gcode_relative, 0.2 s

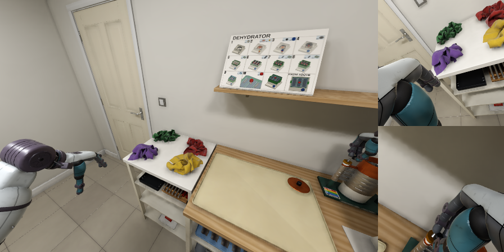R 789 -651 271, 7 0 -100, 97 -22 7, 6, tips 21 43 153, 34 71 155, 9 68 154. L 418 551 212, 0 1 -100, -98 -18 0, 119, tips 21 14 152, 30 -130 154, 6 -130 154. Base. Camera 133 22 684, 86 22 -47, 25 -97 0

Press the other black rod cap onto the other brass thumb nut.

T1 G91 G1 X12.9 Y-3.5 Z-5.7 A0.0 B0.0 C0.0 S0.0
